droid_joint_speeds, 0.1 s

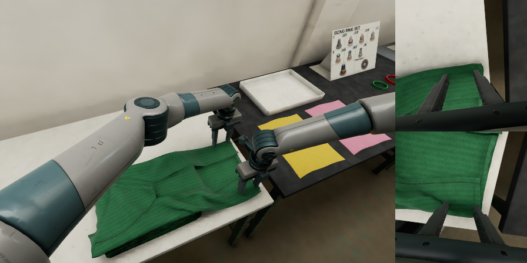R joints 86 37 -125 118 -112 59 -114, 472 -194 44, 0 1 -100, 38 -93 -1, 58. L joints 73 -11 -99 38 84 -74 -106, 693 -108 42, 0 1 -100, 38 -93 -1, 57. Torso joints 813. Base. Head 0 48. Camera 136 -2 737, 67 0 -75, 0 -100 0

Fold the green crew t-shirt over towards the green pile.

[-0.03, 0.00, -0.01, -0.03, -0.02, -0.02, -0.01, 0.55, -0.03, -0.04, 0.00, -0.08, -0.01, 0.02, -0.04, 0.55, 0.000, 0.000, 0.000, 0.00, 0.00, 0.00]
